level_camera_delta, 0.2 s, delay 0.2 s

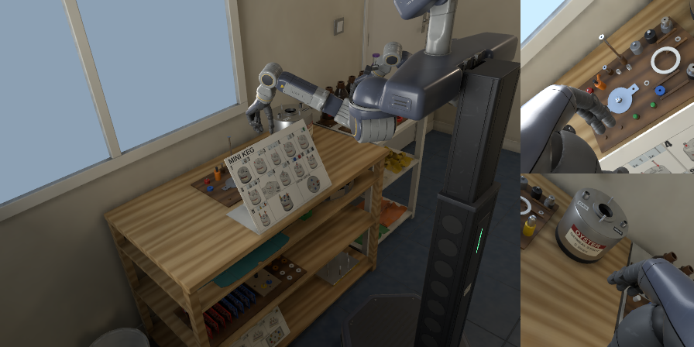R 359 669 1597, 0 100 0, -62 0 78, 96, tips 15 -12 123, 21 106 124, 4 106 125, -13 107 122, -28 104 102. L -39 679 1424, 15 98 -15, 68 -21 -70, 46, tips 15 -16 124, 24 -78 125, 7 -77 125, -10 -41 66, -21 -39 59. Base. Camera 979, -4 52 85, 100 8 0

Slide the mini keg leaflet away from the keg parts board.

R500500499 L502506497500500500501t500500500i500500500m500500500r500500500l500500500 B500500500
